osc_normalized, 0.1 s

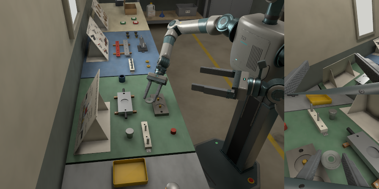R 559 -277 918, 61 49 -62, 63 -78 1, 57. L 585 185 1363, 66 -74 -7, -75 -66 -5, 128. Base. Camera 1071 744 1829, -33 -72 -61, -91 41 0

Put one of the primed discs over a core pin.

[-0.067, 0.065, -0.010, -0.003, 0.001, 0.050, 0.27, 0.002, 0.002, -0.001, 0.000, 0.000, 0.000, -1.00, 0.000, 0.000, 0.000]
